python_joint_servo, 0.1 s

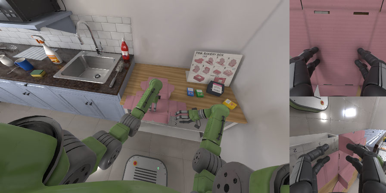R joints 24 -24 81 36 93 -135 -58, 452 -187 864, 4 69 -72, -4 72 69, 44, tips 19 -30 147, 18 30 147, -18 30 147, -18 -30 147. L joints -20 23 24 56 46 -127 -114, 566 17 817, 0 0 -100, 100 0 0, 100, tips 18 59 146, 18 -58 147, -18 -58 146, -18 57 147. Torso joints 699. Base. Camera 104 11 1538, 60 10 -80, 17 -99 0
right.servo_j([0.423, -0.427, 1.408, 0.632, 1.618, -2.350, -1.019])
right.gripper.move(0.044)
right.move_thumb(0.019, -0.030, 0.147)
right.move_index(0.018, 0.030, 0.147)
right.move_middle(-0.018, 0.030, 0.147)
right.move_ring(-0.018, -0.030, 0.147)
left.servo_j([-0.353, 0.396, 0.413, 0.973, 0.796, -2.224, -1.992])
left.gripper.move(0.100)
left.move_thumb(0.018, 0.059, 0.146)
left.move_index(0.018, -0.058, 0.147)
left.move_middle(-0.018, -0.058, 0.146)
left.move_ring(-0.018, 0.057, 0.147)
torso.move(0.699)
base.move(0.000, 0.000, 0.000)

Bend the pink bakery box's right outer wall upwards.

right.servo_j([0.473, -0.438, 1.255, 0.724, 1.494, -2.169, -1.306])
left.servo_j([-0.352, 0.398, 0.392, 0.980, 0.788, -2.211, -2.000])
left.gripper.move(0.085)
left.move_thumb(0.018, 0.058, 0.147)
left.move_index(0.018, -0.051, 0.148)
left.move_ring(-0.018, 0.053, 0.148)
torso.move(0.697)
